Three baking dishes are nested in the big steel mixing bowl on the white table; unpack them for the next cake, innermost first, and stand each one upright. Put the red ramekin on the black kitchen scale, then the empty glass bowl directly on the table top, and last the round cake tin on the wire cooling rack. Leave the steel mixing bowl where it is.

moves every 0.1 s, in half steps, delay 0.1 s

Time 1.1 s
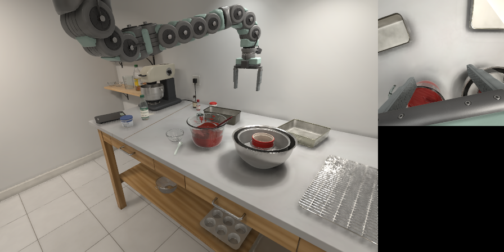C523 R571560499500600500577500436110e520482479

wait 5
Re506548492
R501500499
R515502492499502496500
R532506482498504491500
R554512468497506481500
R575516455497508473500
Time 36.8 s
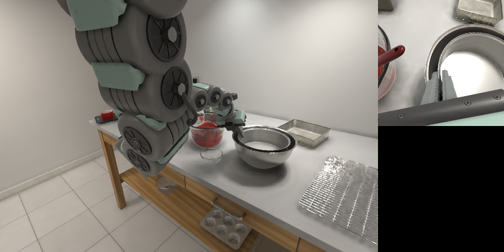C523 R554601448546580540584476452007e477555387

hold
R499482501
R499460501
R501432501
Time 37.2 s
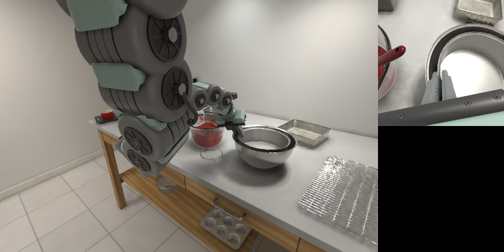C523 R553599448545580540584476452007e477555387

R504410502
R503402503
R503408503
R501430501
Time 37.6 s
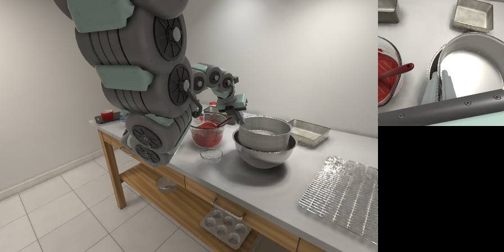C523 R553582448544580540585477452007e478546392

R503450500
R503474500
hold
hold
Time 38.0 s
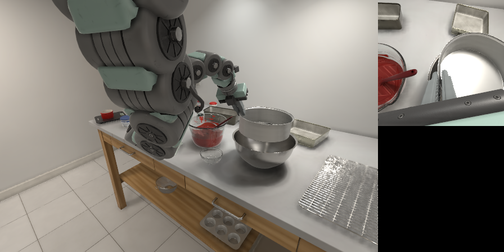C523 R554574448545580540585477452007e479541395

hold
R501496501499500496500
R504496499499502496500
R519496488499504496500
R537496475500508497500
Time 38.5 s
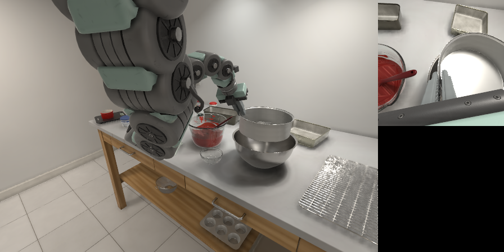C523 R554574448546580540584476451007e478541395

R562496458500512497500
R580498445497518497500e540494499
R593498439497520497500e545486500
R594496438499520496500e555490499
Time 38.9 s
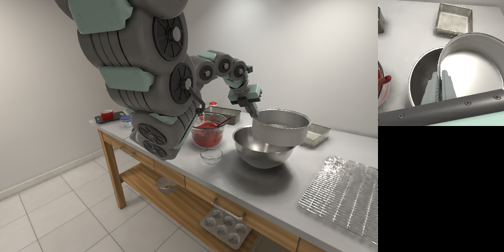C523 R568574439549580535579476443007e485541395

R596496433499522496500
R596498433497522497500
R596498433499522499500
R597496435497520497500
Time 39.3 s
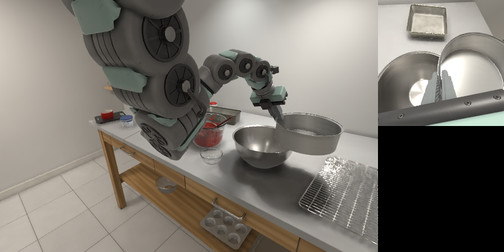C523 R588574425554580527569476432007e499540393

R594496435497520497500
R594498435499522496500
R594502435500522497500
R592512435499520499500
